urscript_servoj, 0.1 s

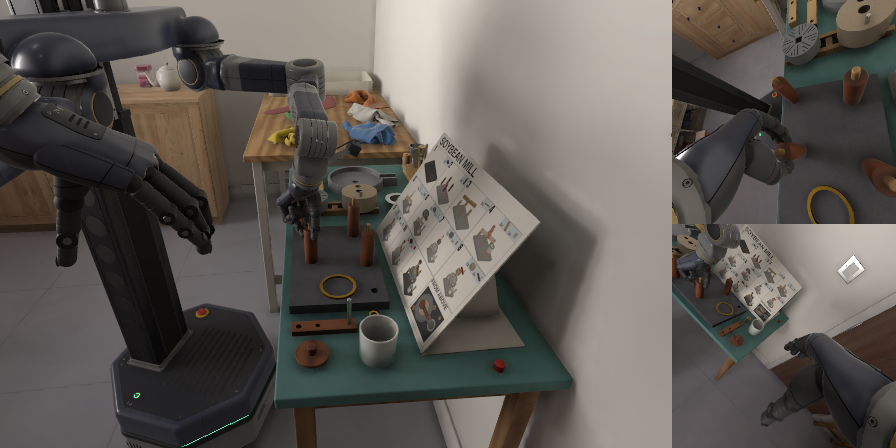R joints 75 89 -42 61 94 -106 -44, 440 -510 1094, 0 0 -100, 82 57 0, 96, tips 15 -12 123, 21 106 124, 4 106 125, -13 107 122, -28 104 102. L joints -12 87 -97 52 101 -102 -154, 458 -66 841, 21 -17 -96, 75 -60 26, 24, tips 11 -28 124, 24 -66 125, 7 -68 126, -10 -43 56, -22 -42 51. Torso joints 502. Base. Camera 707 -766 1301, -23 83 -51, 97 26 -1
servoj([1.3161, 1.5582, -0.7369, 1.0623, 1.6419, -1.8579, -0.7753]) # right
rq_move(0) # right
set_thumb([0.015, -0.012, 0.123]) # right
set_index([0.021, 0.106, 0.124]) # right
set_middle([0.004, 0.106, 0.125]) # right
set_ring([-0.013, 0.107, 0.122]) # right
set_little([-0.028, 0.104, 0.102]) # right
servoj([-0.2079, 1.5227, -1.6914, 0.9130, 1.7705, -1.7834, -2.6886]) # left
rq_move(192) # left
set_thumb([0.011, -0.028, 0.124]) # left
set_index([0.024, -0.066, 0.125]) # left
set_middle([0.007, -0.068, 0.126]) # left
set_ring([-0.010, -0.043, 0.056]) # left
set_little([-0.022, -0.042, 0.051]) # left
set_torso([0.502])
set_base([0.000, 0.000, 0.0000])

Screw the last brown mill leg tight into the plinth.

servoj([1.3137, 1.5661, -0.7347, 1.0547, 1.6443, -1.8614, -0.7754]) # right
servoj([-0.1968, 1.5239, -1.6787, 0.9050, 1.8056, -1.7644, -2.5425]) # left
rq_move(184) # left
set_thumb([0.013, -0.026, 0.124]) # left
set_index([0.024, -0.068, 0.125]) # left
set_middle([0.007, -0.070, 0.126]) # left
set_ring([-0.010, -0.042, 0.056]) # left
set_torso([0.499])
set_base([0.000, 0.000, -0.0001])
